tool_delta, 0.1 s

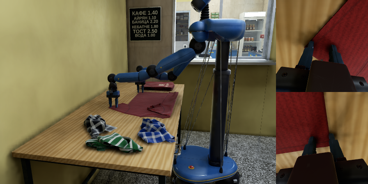R 14 543 2169, 0 100 0, -97 0 23, 34. L -205 543 1709, 0 100 0, 97 0 -23, 40. Base. Camera 1359, 0 25 97, 100 2 0

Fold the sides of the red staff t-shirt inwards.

R499500503500500500500 L500500503500500500500 B500500500
